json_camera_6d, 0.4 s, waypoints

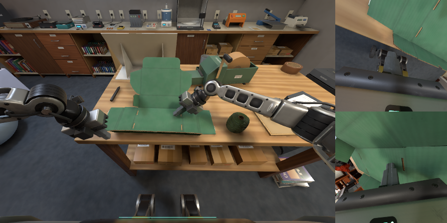R 42 10 555, -66 49 58, 75 44 48, 0. L -232 92 425, 21 57 80, 95 -31 -3, 0. Base. Head 0 49. Camera 438, 0 -66 -75
{"right": {"position": [0.042, 0.010, 0.555], "rotation": [0.019, -0.753, 0.658, 0.754, 0.443, 0.485], "gripper": 0.000}, "left": {"position": [-0.232, 0.092, 0.425], "rotation": [-0.227, -0.764, 0.604, 0.951, -0.308, -0.033], "gripper": 0.000}, "base": [0.000, 0.000, 0.000], "head": [0.000, 0.849]}

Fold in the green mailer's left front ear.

{"right": {"position": [0.041, 0.019, 0.565], "rotation": [0.021, -0.747, 0.665, 0.766, 0.439, 0.470], "gripper": 0.000}, "left": {"position": [-0.217, 0.078, 0.471], "rotation": [-0.226, -0.753, 0.618, 0.951, -0.307, -0.027], "gripper": 0.000}, "base": [0.000, 0.000, 0.000], "head": [-0.002, 0.848]}
